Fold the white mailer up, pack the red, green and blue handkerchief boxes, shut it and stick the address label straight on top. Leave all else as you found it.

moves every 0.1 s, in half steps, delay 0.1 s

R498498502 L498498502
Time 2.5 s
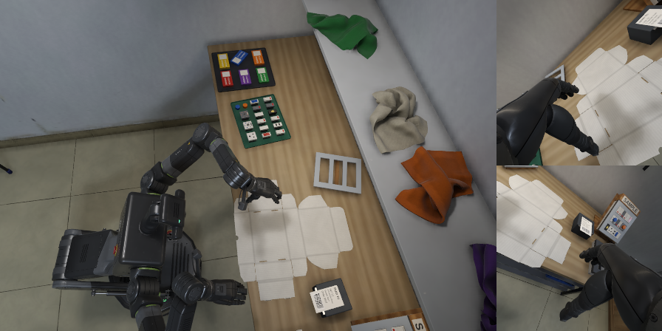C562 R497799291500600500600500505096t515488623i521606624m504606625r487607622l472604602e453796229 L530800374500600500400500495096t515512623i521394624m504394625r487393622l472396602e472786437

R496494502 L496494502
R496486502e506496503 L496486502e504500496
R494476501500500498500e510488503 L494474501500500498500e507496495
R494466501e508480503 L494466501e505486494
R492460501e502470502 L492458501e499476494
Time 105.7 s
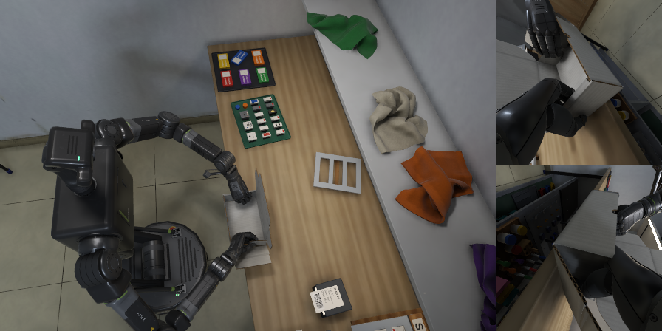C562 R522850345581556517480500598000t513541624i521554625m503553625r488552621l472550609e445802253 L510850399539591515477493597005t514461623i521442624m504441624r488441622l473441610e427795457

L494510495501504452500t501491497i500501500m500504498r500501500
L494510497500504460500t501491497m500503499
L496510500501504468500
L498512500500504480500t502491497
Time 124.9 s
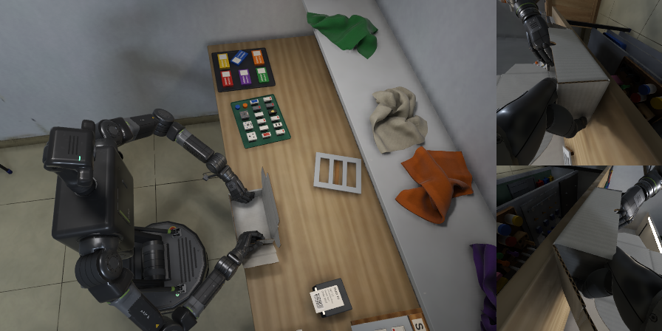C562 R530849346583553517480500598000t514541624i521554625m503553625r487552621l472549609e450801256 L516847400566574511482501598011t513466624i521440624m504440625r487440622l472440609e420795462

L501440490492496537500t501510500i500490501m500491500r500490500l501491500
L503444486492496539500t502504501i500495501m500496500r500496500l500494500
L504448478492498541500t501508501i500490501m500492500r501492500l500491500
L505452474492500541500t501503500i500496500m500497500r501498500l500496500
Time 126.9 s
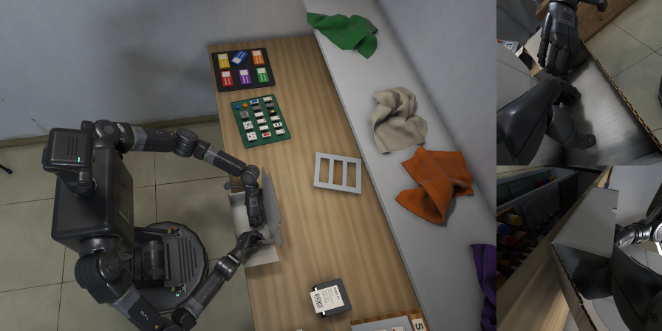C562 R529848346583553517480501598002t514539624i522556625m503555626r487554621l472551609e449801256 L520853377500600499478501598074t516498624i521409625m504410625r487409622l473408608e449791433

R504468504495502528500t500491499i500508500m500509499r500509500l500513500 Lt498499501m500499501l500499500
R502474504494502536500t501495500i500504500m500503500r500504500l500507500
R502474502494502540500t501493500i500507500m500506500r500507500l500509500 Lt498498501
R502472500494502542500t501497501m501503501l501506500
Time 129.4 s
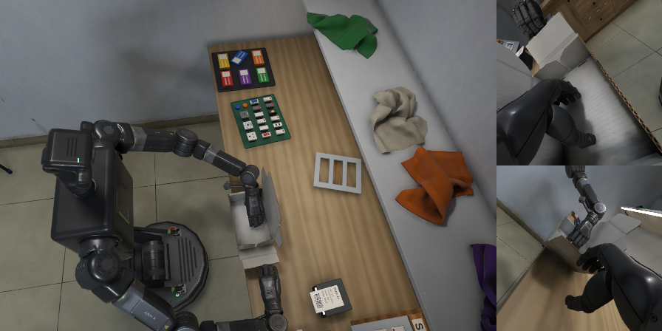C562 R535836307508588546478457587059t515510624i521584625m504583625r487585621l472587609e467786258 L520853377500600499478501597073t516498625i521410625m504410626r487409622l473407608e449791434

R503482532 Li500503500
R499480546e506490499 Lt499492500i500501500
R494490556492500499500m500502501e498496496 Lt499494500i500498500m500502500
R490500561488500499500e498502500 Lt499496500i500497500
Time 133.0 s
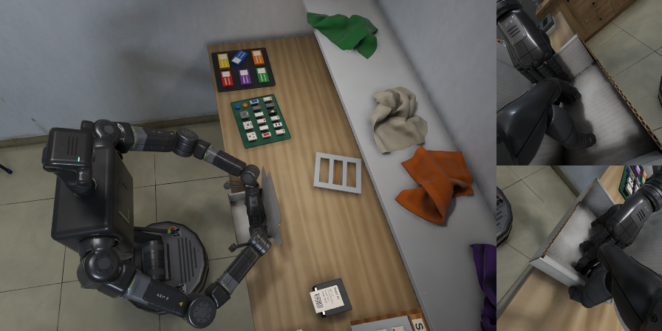C562 R528849346520596483485521597028t515527624i521570625m504570625r487569621l472571609e476784275 L520853378500600499478501598073t516497624i521410626m504410625r487409622l473407608e449791433

R502510504t500504499i500497500r500497500
R500504500500498502500t500506499
R500502496504498502500t501507499i500497500
R503500494506498503500t501509498i500496499m500499500l500499500
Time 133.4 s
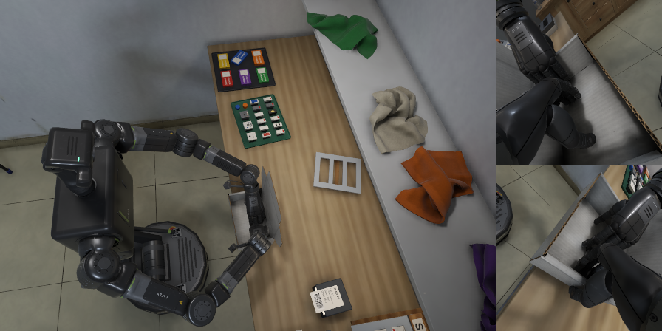C562 R528850347520597483484520597027t515527624i521569625m504569625r487566622l472568609e476784275 L520853378500600499478501598072t516497624i521410626m504410625r487409622l473407608e449791433

R503498494506500501500t501510498i500494499m500498500r500498500l500498500
R503498492506500501500t501510498i500493499m500497500
R503496492508498501500t501510498i500492499m500496499r500497499
R503494492508498503500t500511497i499490498m500495498r501496499l501499500
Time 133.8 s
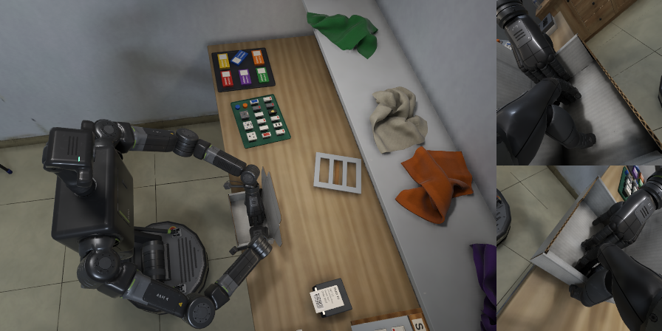C562 R528850346519597487484516597025t516530623i521569625m504570625r487567622l472567609e475785273 L520853378500600499478501598072t516497624i521410626m504410625r487409622l473407608e449791433

Rt500512497i499489497m500494498l501498500
R502496496502500500500t500513496i499487497m500493498r501496499
Rt501513496l500499500
Rt501515495i500487496r500495499
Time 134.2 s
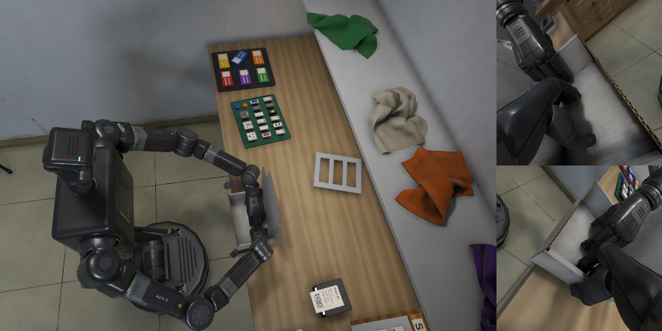C562 R528850346518598491482512598022t516532623i521569626m504568625r488566622l473565609e475785272 L520853378500600499478501598072t517497624i521410626m504410625r487409622l473407608e449791433

Rt501516495i500486496m501493498l500499500
Rt501517494
Rt501518494i499486496r500495498
Rt501519493i499486496m500493498
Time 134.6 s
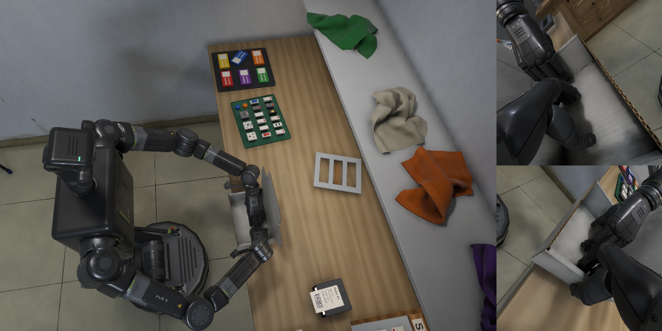C562 R528850345518598491482512598019t516533623i521567625m504567625r487565622l473564609e475785272 L520853378500600499478501598072t517497624i521410626m504410625r487409622l473407608e449791433

Rt501519493i499486496m500493498
Rt502520493i500486496m500493498l500499500
Rt502520493i500486496m500493498
Rr501497499l500498500
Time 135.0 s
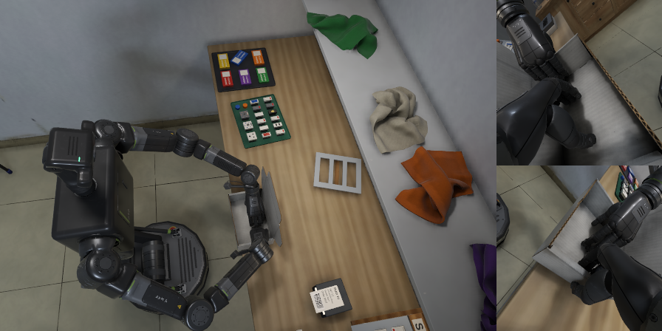C562 R528850345518598491482512598012t516536622i520563625m504564624r487563621l473563609e475785272 L520853378500600499478501598072t517498624i521410626m504410625r487409622l473407608e449791433

Rt501520492i499487496m500494498r501497499
Rt502521491i499488495r500499500
Rt502523490i499486495m500494498l500498500
R497496508t502524489i500486495l500498500
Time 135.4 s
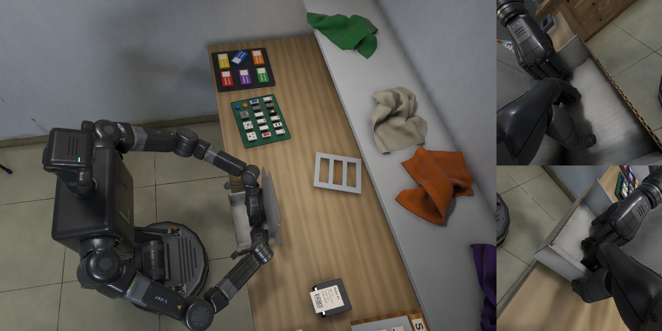C562 R529850344518598491483512598005t516539622i520559624m504560623r488560620l473562609e475785272 L520853377500600499478501598072t517498624i521411626m504411625r487409622l473407608e449791433

R495498506508498485500t501519492i500489496l500498500
R494502503516496465500t501515494i500491497m501497499
R490504503521492450500t500512496i500493498m501498500r500500501
R490506501521492448500t500510497i500494498r500501501
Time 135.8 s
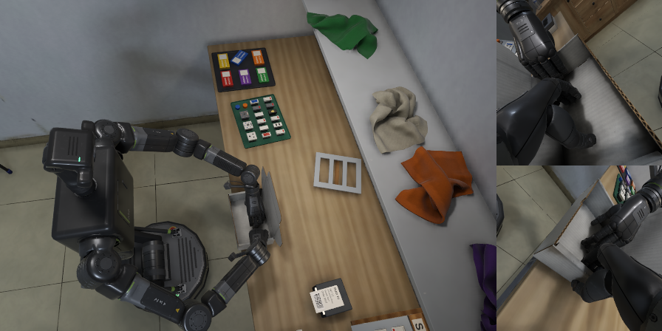C562 R529850344528596495483510598005t516539623i521558624m504559624r488561620l473559609e472787267 L520853378500600499478501598072t517498624i521411626m504410625r487409622l473407608e449791433

R492508501521492450500t500508497i500495498m500499499e453518447
R494508499519492454500t500508497i500496498r500499500
R496510500516492459500t500507498i500497499r500499500
R496510498513494469500m500499500
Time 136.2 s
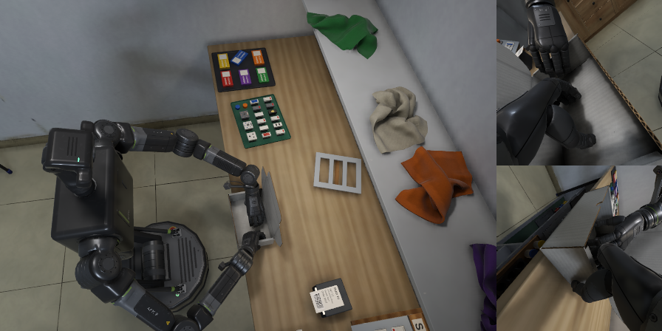C562 R528850344558581510480503598006t515538623i521558624m504559624r488561621l473559609e463790257 L520853378500600499478501598072t516498624i520411626m504410625r487409622l473407608e449791433

R498512498510496479500l500499500
R500514498505498488500t501506498
R500518498501498494500i499495499m500498499
R500524498i499496499
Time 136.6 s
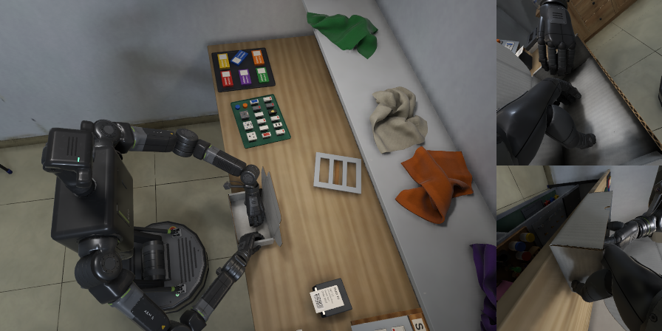C562 R528850344569570517477499597006t515538623i521559624m504560624r488560621l472559610e458792254 L520853378500600499478501598072t516497624i520410626m504410625r487409622l473407608e449791433

R500528496
R501532494t501507498m500499500l500499500
R501536494
R501540492
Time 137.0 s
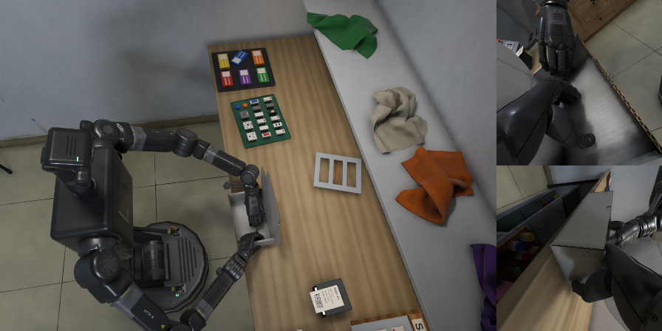C562 R528851344569570517477499597006t514538623i521558624m504559624r488560621l472559610e459792254 L520853378501600499478501598072t515497624i520410626m504410625r487409622l473407608e449791433

R501540492
R501540492
hold
hold
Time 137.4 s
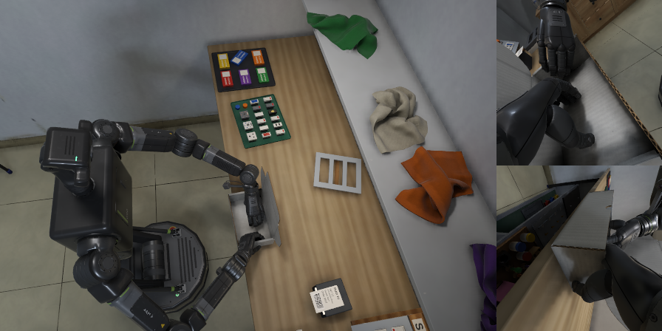C562 R528851344568571517478498598006t514538623i521558624m504559624r488560621l472559610e459792255 L519853378501600499478501598071t515496624i520410626m504410625r487409622l473407608e449791433

R501530494498498498500t502509497i500496499r500499500
R501522494498498500500i500495499 L499518506
R500512498498498502500t503510497m500498500l501498499 L499502506
R500504500498496504500 L497482506
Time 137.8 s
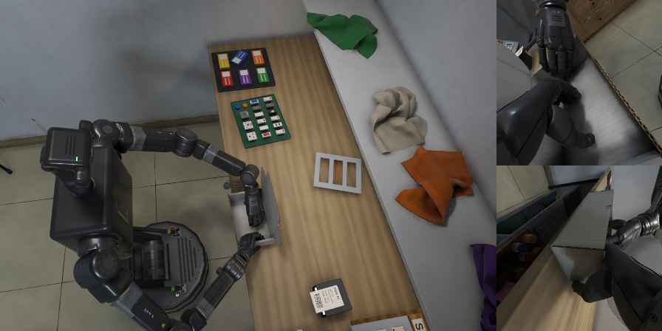C562 R528852344567573516478499598006t513538623i521559625m504560624r488560621l472559610e460792255 L520853378500600499478501598072t515496624i521410626m504410625r487409622l473407608e449791433

R502498502500498504500i500494498r500499500 L497448508498498500500
R500494502500498504500t503510497m500498499l500499500 L495416508498496500500t500501500i500499500e498474542
L488404515498494500500m500499500e495468552
R496496502 L482422516498492500500
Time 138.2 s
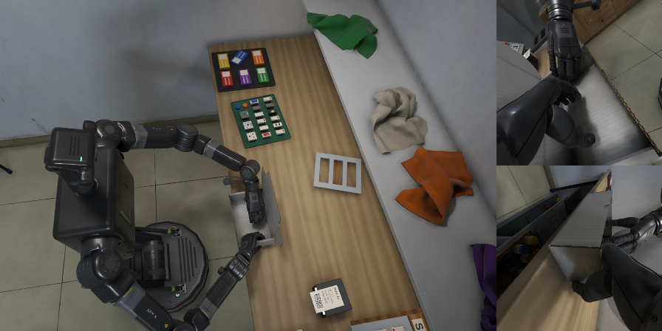C562 R529851344564575516477499597005t514538623i521558625m504559625r488559621l473558609e461790255 L519841380500600498476502597072t515496624i521410626m504410625r487409622l473407608e448788441

L487456511
R496496502 L494486503
Rt501508498i500495499r500499500l499499500
Rt501507498i500496499
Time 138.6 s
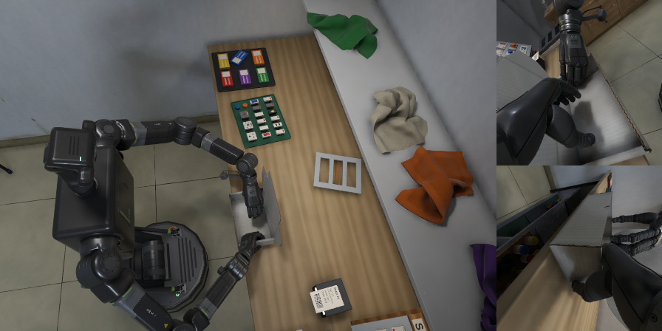C562 R528851344564575516477499597005t514538623i521558625m504559624r488559621l473558609e461790254 L518835381500600498473502596073t515497624i521409626m504409625r487409622l473407608e447786445

L498496502
Rt501509497i499495498 L494488503
R498498500502500502500t501510496i499494497r500498499 L487476511500494498500t500501500
R502498500t501511496i499493498 L473460531500484498500
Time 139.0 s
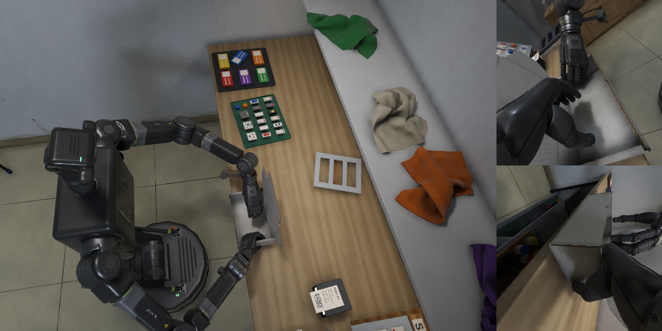C562 R528851344564575516477499597005t514538623i521559625m504559624r487559622l472558609e461790254 L517833382500600498473502596073t515497624i521409626m504409625r487409622l473407608e447786446

R510496503500502500500m500497499 L454450556500474498500i500499500r500499500l500499500
R521496508r500499500l500498500 L438452578500464500500t500501500
R533496509500504500500 L426462591500456500500m500499500
R539498510 L421470598498452500500t500501500
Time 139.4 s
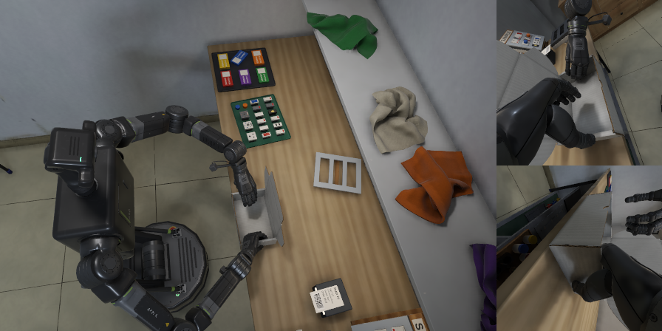C562 R533851345564576515478499598005t514538623i520558625m504559625r487559622l472558610e463790257 L506825395502600498452502587074t515498624i521409626m504409625r487408622l473407608e433784462

R533500507500504500500 L428476589498456500500
R520500504 L454486556500472502500
L482494520500490502500
Rm500498499l500499500
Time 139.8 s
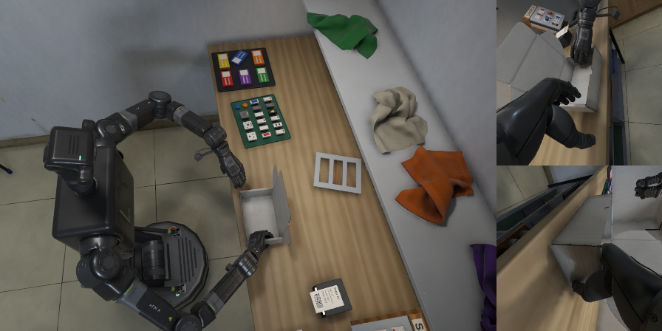C562 R537851346564576514480499598005t514538623i520558625m504559625r487559622l472557610e465790260 L497822408502600498435503576075t515498624i521409626m504408625r487408622l473408608e419781473

Rt501511496
hold
hold
R496498500i500493497 L496498500
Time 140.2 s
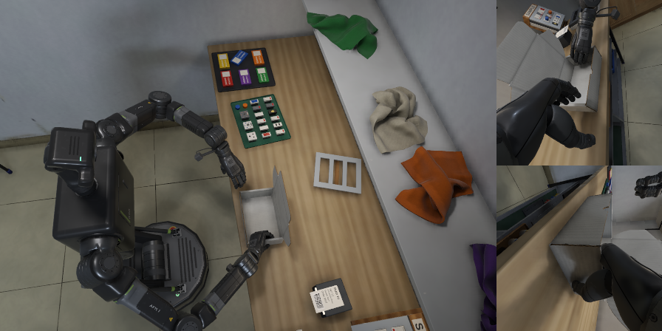C562 R538851346564576514480499598005t514538623i520558625m504559625r487559622l472558610e465790260 L497822407502600498435503576075t515498624i521409626m504408625r487408622l473408608e419781473

R494498499t500511496 L494496499
R494498499t500509497i500494498 L494496499
Rt500507498i500495499m500499500
hold
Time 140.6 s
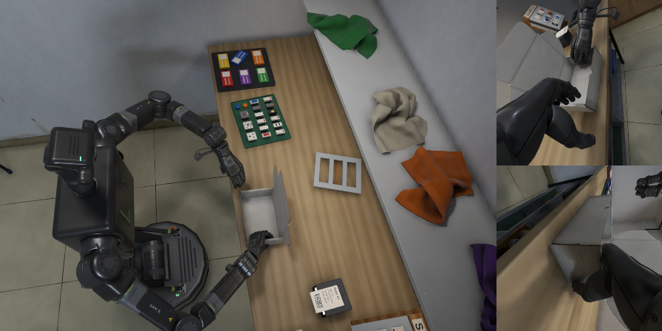C562 R537851346564576514480499598005t513538623i521559625m504559624r487559622l472557610e465790260 L497821407502600498435503576075t515498624i521409626m504408625r487408622l473408608e419780473

Ri500495498
Rl499500499
Rt500504499i500497499 L484494516500490500500t500501500i500499500m500499500r500499500l500498499
R496498500t500501500i500500501m500500499l500500501 L456486554500472500500
R494496499t500499500i500501500m500501500r500501500l501501501 L430478589500456498500t500501500i500498500m500499500r500499500
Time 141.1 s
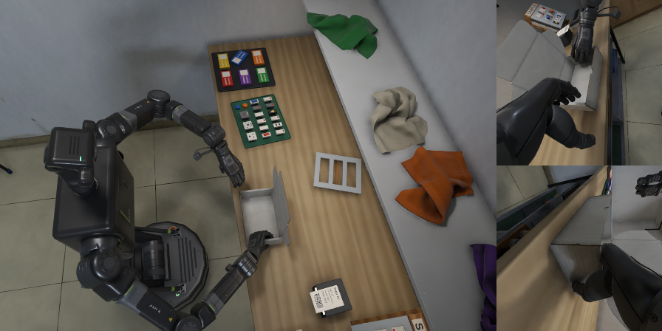C562 R537851346564576514480499598006t513538624i521559625m504559625r487558622l472558609e465790260 L495821409502600498432503573076t515499624i521408626m504408625r487407622l473408608e418780474

Rt500498500i500502500m500502500r500502500l500501500 L419476602500450498500t500501500r500499500l499497499
R494490499t500500499i500500499m500500501r500501500 L419474602500450500500t500501500m500499500r500499500l499496499
R496472500500502504500t500500499i500501500m500501500r500501500l500501500 L421474600500450500500
R496450496499504510500t500496500i500505500m500505500r500505500l500505500 L435478584500458500500
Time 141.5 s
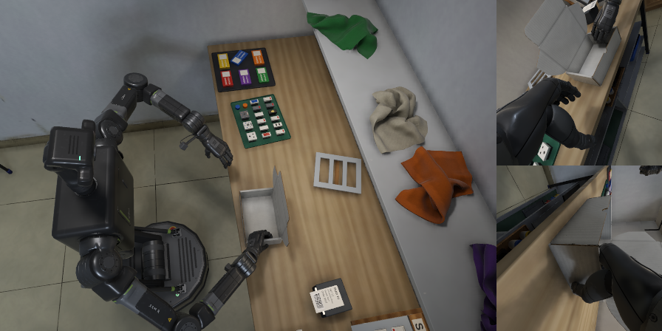C562 R536850346564576514480499598009t513536623i521560625m504560625r487560622l472559610e464790259 L480816429503600499412504547078t515500624i521407626m504407625r487406622l473406607e396768485

R495432493498508520500t501487501i500511500m500511500r500510500l500513500 L461488544
R491426487499514528500t501493501i500504500m500505500r500505500l500509499 L487496513500492502500
R490424481502518534500t501491501i500506500m500507500r500507500l500510499
R483430470504524535500t501496500i500502500m500503500r500503500l500504499
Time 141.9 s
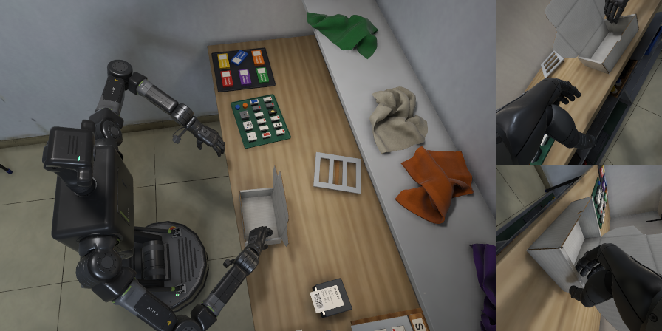C562 R534836343551586509489496599027t514527624i521568626m504568625r487568622l472570609e467784256 L473814438503600499406504533078t515500624i521407626m504407625r487406622l473406608e384754488

R472436459507528533500t501491500i500508500m500509500r500509500l500508500
R459444446507536531500t501497500i500502500m500503500r500503500l500502500
R447452430509544531500t500493500i500506500m500506500r500507500l500506500
R436460419509550529500t500497500i500503500m500503500r500503500l500503500
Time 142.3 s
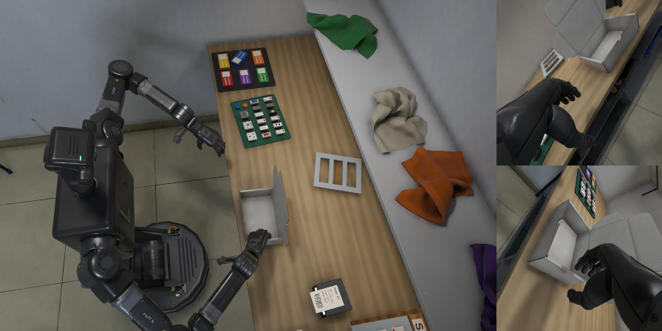C562 R528826335535594504509492599039t515520624i521573626m504575625r487574622l472576609e465779249 L473814438503600499406503533078t515500624i521407626m504407625r487406622l473406608e384755488

R429464408509556527500t500492500i500508500m500508500r500508500l500508500
R425468404509558525500t500497500i500503500m500503500r500503500l500503500
R423470404509558525500t500492500i500507500m500507500r500507500l500507500
R423470404509558527500t500497500i500503500m500503500r500503500l500503500
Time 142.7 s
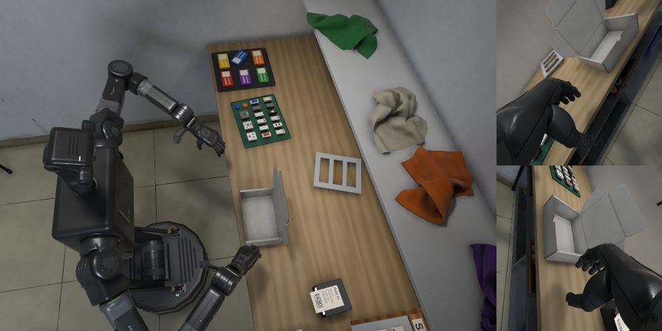C562 R513819317519598501546491588051t515514624i521580626m504581625r487581622l472583609e452771233 L473814438503600499406503533078t515500624i521407626m504407625r487406622l473406608e384755488

R425470404509558527500t500492500i500508500m500508500r500507500l500507499
R440474421508548523500t500489500i500511500m500511500r500511500l500509498
R465484454503528512500m500509500
R489496487501510506500 L502498500
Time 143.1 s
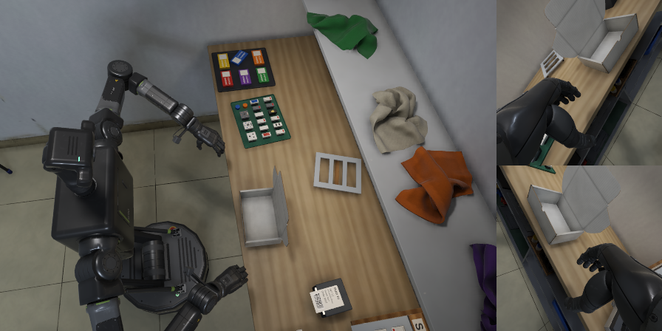C562 R498814300504600502576496565076t515502624i521592626m504593625r487593622l472594607e434753220 L473814438503600499406503533078t515500624i521407626m504407625r487406622l473406608e384755488

R502500500m500501500
hold
hold
hold
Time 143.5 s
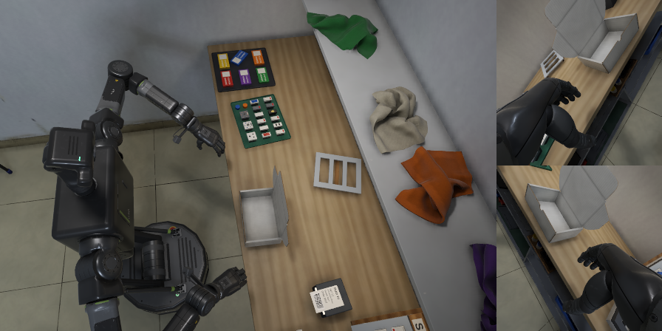C562 R498814300503600503576496565079t515500624i521594626m504594625r487594622l472595607e434753220 L473814438503600499406503533078t515500624i521407626m504407625r487406622l473406608e384755488

R502500500 L500500500
R504500500 L502500500
hold
hold
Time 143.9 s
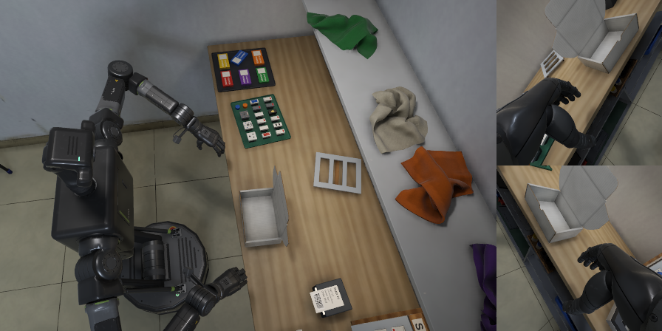C562 R499814300503600503576496565079t515500624i521594626m504594625r487594622l472595607e434753220 L473814438503600499406503533078t515500624i521407626m504407625r487406622l473406608e384755488

hold
hold
B500502498
B500508493
B500517485
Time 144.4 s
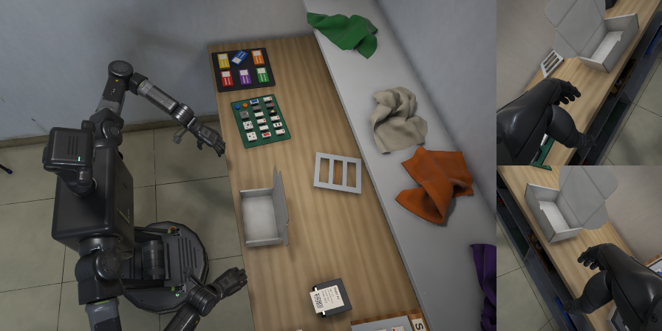C562 R499814300503600503576496565079t515500624i521594626m504594625r487594622l472595607e434753220 L474814438503600499406503533078t515500624i521407626m504407625r487406622l473406608e384755488

B499528476
B499538468
L499502510 B500546461
B500553454
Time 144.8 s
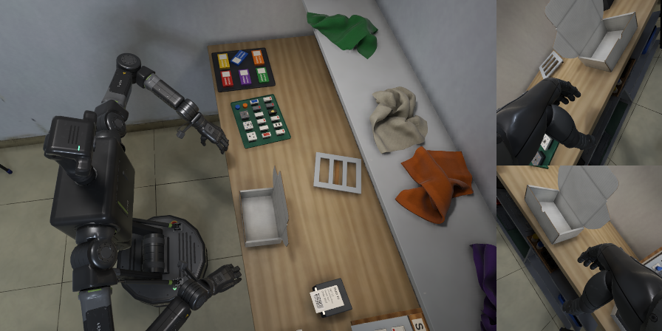C562 R492814304503600503581496559079t515500624i521594626m504594625r487594622l472595607e424754228 L478814443503600499408503540078t515500624i521407626m504407625r487406622l473406608e390755499

B500559449
B500562446
B501566443
B501567442
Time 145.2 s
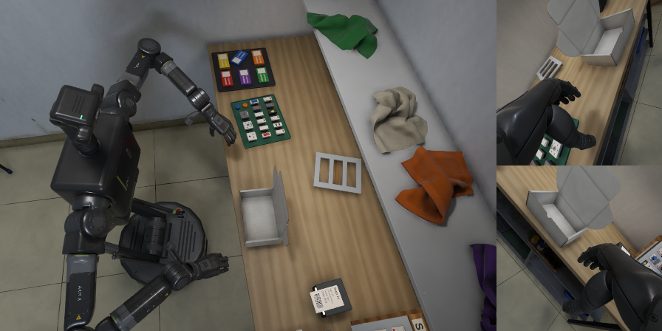C562 R480814315503600502588496546079t515500624i521594626m504594625r487594622l472595607e403754248 L486814455503600499415503553078t515500624i521407626m504407625r487406622l473406608e407755521

B501565444
B501563445
B501559449
B500554454
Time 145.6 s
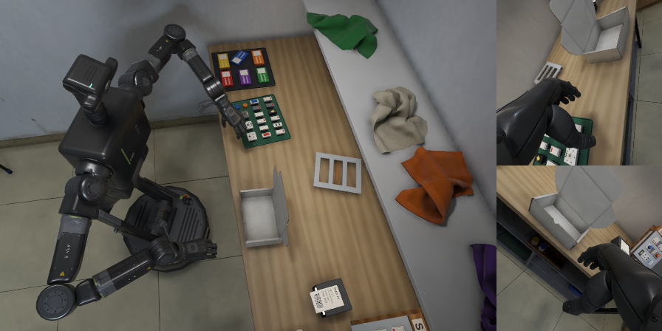C562 R470814329504600501595496532079t515500624i521594626m504594625r487594622l472595607e382753275 L498814466503600498425504566078t515500624i521407626m504407625r487406622l473406608e431755543

B500547460
B500538467
B500529474
B499520483
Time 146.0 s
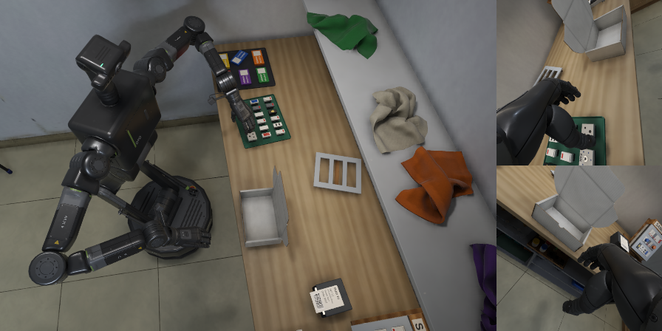C562 R464814340504600501598496520079t515500624i521594626m504594625r487594622l472595607e368753300 L508814473502600497433503574078t515500624i521407626m504407625r487406622l473406608e454755559

B499509492
hold
hold
hold
